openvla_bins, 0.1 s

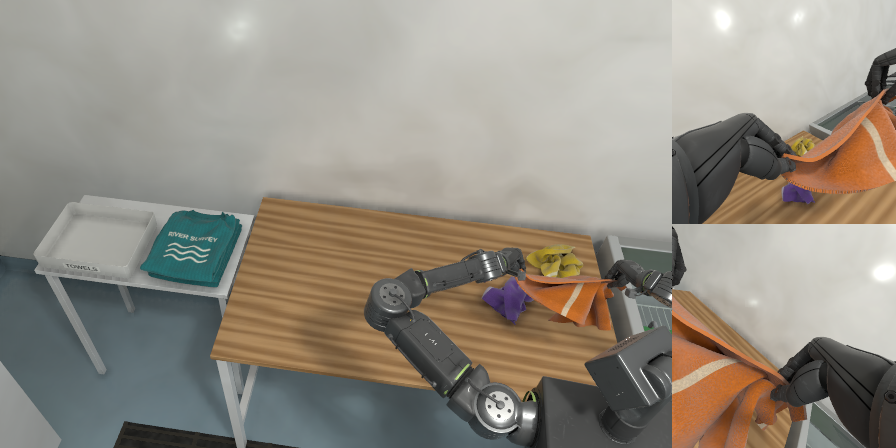R 738 154 1501, -22 48 85, -5 -88 48, 2, tips 11 28 106, 18 43 106, 2 42 106, -11 39 103, -24 40 92. L 505 130 1518, 52 58 63, -37 81 -44, 0, tips 12 -34 105, 19 -43 106, 4 -43 106, -11 -38 102, -24 -40 92. Base. Camera 1651, 3 -69 -72

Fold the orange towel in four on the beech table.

128 128 128 128 128 128 0 128 128 128 128 128 128 128 128 128 128 128 128 128 128 128 128 128 128 128 128 128 0 128 128 128 128 128 128 128 128 128 128 128 128 128 128 128 128 128 128
